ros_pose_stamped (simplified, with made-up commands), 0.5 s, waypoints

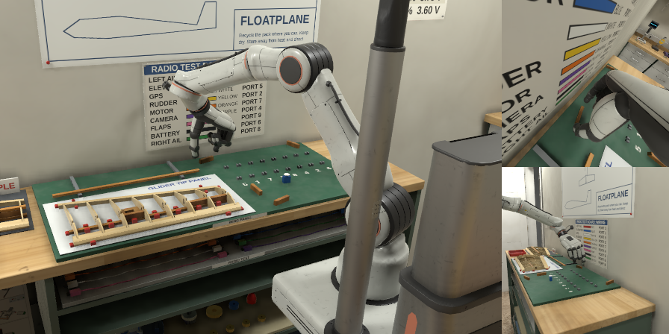R 762 95 57, 23 6 -97, 26 -97 0, 40, tips 21 24 177, 21 109 178, 9 62 106, -14 57 94, -30 55 84. Camera -654 720 669, 80 -45 -40, -47 -88 4
pose: {position: {x: 0.7621, y: 0.0955, z: 0.0575}, orientation: {x: -0.985, y: -0.128, z: -0.118, w: 0.018}}
gripper: {position: 0.0397}
thumb: {thumb_x: 0.0207, thumb_y: 0.0243, thumb_z: 0.1767}
index: {index_x: 0.0214, index_y: 0.1086, index_z: 0.1780}
middle: {middle_x: 0.0090, middle_y: 0.0621, middle_z: 0.1057}
ring: {ring_x: -0.0141, ring_y: 0.0568, ring_z: 0.0941}
little: {little_x: -0.0301, little_y: 0.0549, little_z: 0.0843}

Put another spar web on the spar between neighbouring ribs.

pose: {position: {x: 0.7648, y: 0.0922, z: 0.0361}, orientation: {x: -0.984, y: -0.132, z: -0.115, w: 0.017}}
thumb: {thumb_x: 0.0209, thumb_y: 0.0242, thumb_z: 0.1767}
index: {index_x: 0.0214, index_y: 0.1087, index_z: 0.1780}
middle: {middle_x: 0.0090, middle_y: 0.0620, middle_z: 0.1057}
ring: {ring_x: -0.0141, ring_y: 0.0569, ring_z: 0.0943}
little: {little_x: -0.0297, little_y: 0.0550, little_z: 0.0843}
